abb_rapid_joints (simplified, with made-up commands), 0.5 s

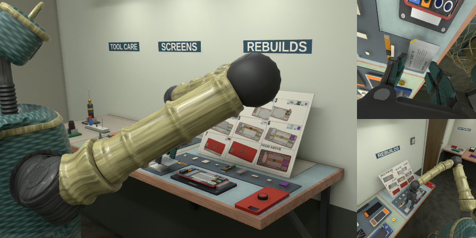R joints 128 40 65 126 -58 -54 -21, 550 1 62, -3 38 -93, -100 -7 0, 55. Torso joints 443. Camera -222 -1063 494, 61 76 -23, 77 -63 -4
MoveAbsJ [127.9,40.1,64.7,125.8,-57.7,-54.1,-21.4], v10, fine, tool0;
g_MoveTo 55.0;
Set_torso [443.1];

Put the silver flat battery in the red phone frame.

MoveAbsJ [128.9,54.2,61.9,125.9,-57.4,-62.6,-33.0], v300, fine, tool0;
g_MoveTo 49.1;
